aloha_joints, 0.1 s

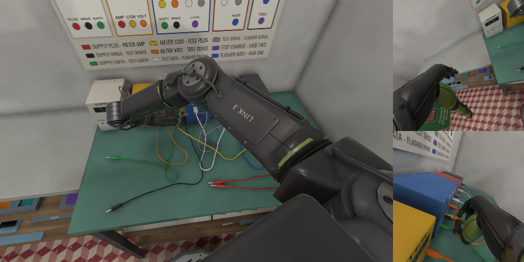R joints 89 1 -128 57 -103 110 -10, 554 -208 74, 21 -46 -86, -36 -86 37, 0, tips 17 36 107, 19 55 109, 6 45 62, -10 43 56, -22 42 51. L joints 111 96 -86 142 81 -81 46, 332 328 258, 0 0 -100, -100 0 0, 96, tips 15 12 123, 21 -106 124, 4 -106 125, -13 -107 122, -28 -104 102. Torso joints 461. Base. Head -29 49. Camera 90 -35 576, 57 -32 -76, -49 -87 0
[1.936, 1.677, -1.508, 2.475, 1.421, -1.414, 0.811, 1.00, 0.015, 0.012, 0.123, 0.021, -0.106, 0.124, 0.004, -0.106, 0.125, -0.013, -0.107, 0.122, -0.028, -0.104, 0.102, 1.545, 0.018, -2.234, 0.990, -1.796, 1.928, -0.178, 0.00, 0.017, 0.036, 0.107, 0.019, 0.055, 0.109, 0.006, 0.045, 0.062, -0.010, 0.043, 0.056, -0.022, 0.042, 0.051, 0.461, 0.000, 0.000, 0.000, -0.510, 0.864]

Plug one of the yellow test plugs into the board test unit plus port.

[1.936, 1.677, -1.508, 2.475, 1.421, -1.413, 0.811, 1.00, 0.015, 0.012, 0.123, 0.021, -0.106, 0.124, 0.004, -0.106, 0.125, -0.013, -0.107, 0.122, -0.028, -0.104, 0.102, 1.545, 0.010, -2.232, 0.979, -1.795, 1.931, -0.183, 0.00, 0.019, 0.046, 0.101, 0.021, 0.044, 0.102, 0.006, 0.045, 0.063, -0.010, 0.044, 0.055, -0.022, 0.041, 0.051, 0.461, 0.000, 0.000, 0.000, -0.510, 0.864]
